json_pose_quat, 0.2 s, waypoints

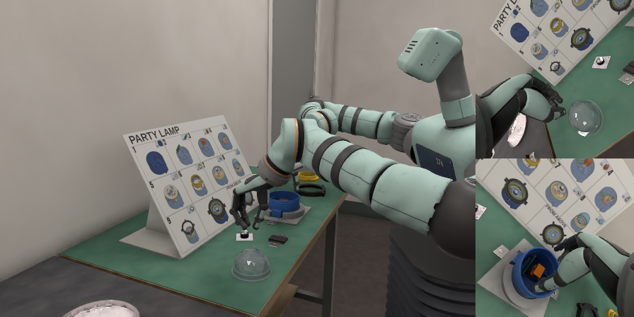R 510 -129 83, 0 2 -100, 90 -44 -1, 48, tips 12 0 106, 14 82 106, 4 38 79. L 595 187 105, 0 1 -100, -91 41 0, 7, tips 12 -29 104, 18 -49 105, 4 -49 106. Camera 582 876 401, 5 -97 -23, -100 -5 -1
{"right": {"position": [0.510, -0.129, 0.083], "rotation": [0.010, -0.848, -0.529, -0.008], "gripper": 0.048, "thumb": [0.012, 0.000, 0.106], "index": [0.014, 0.082, 0.106], "middle": [0.004, 0.038, 0.079]}, "left": {"position": [0.595, 0.187, 0.105], "rotation": [0.002, -0.542, 0.841, 0.003], "gripper": 0.007, "thumb": [0.012, -0.029, 0.104], "index": [0.018, -0.049, 0.105], "middle": [0.004, -0.049, 0.106]}}

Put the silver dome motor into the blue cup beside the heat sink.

{"right": {"gripper": 0.060, "thumb": [0.012, -0.010, 0.103], "index": [0.013, 0.089, 0.104], "middle": [0.005, 0.036, 0.065]}, "left": {"thumb": [0.013, -0.029, 0.104], "index": [0.018, -0.050, 0.105]}}
